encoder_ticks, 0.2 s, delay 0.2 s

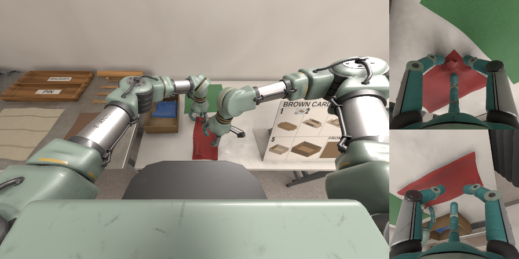R joints 91 31 -110 124 99 -78 -3, 392 -85 899, 3 13 -99, -50 86 10, 40, tips 0 -28 147, 24 14 146, -24 14 146. L joints 79 -2 -106 53 -113 83 13, 566 -31 815, -1 -1 -100, 94 -34 -1, 42, tips 0 29 147, 25 -15 146, -25 -15 146. Torso joints 401. Base. Head 0 57. Camera 97 -1 1422, 54 0 -84, 0 -100 0
3080,2405,800,3456,3172,1159,2015,40,0,-28,147,24,14,146,-24,14,146,2945,2027,839,2656,766,2996,2192,42,0,29,147,25,-15,146,-25,-15,146,401,0,0,2048,2047,2696

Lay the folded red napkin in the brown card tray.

3079,2405,800,3453,3174,1160,2012,40,0,-28,147,24,14,146,-24,13,147,2939,2022,838,2642,767,2992,2185,42,0,29,147,25,-15,147,-25,-15,146,401,0,0,2048,2047,2696
